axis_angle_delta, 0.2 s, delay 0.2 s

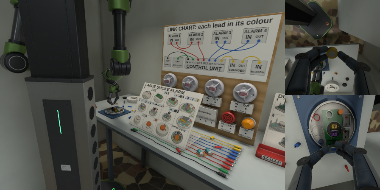R 402 -91 69, -12 10 -99, -77 61 16, 15, tips 0 -17 145, 12 14 147, -12 16 147. L 308 134 222, -2 -2 -100, 77 64 -3, 23, tips 0 21 145, 12 -20 146, -12 -19 146. Base. Camera -780 -391 474, 96 5 -27, 5 -100 1

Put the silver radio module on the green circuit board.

right position: -0.2 0.0 -1.7; rotation: -0.03 -0.09 1.00 1.4; gripper: 0.0; thumb: 0.0 0.3 -0.1; index: 0.0 -0.1 0.0; middle: 0.0 -0.4 -0.1
left position: 0.0 0.0 0.0; gripper: 0.8; thumb: 0.0 -0.4 -0.1; index: 0.0 0.4 -0.1; middle: 0.0 0.3 -0.1
base: 0.0 0.0 0.0
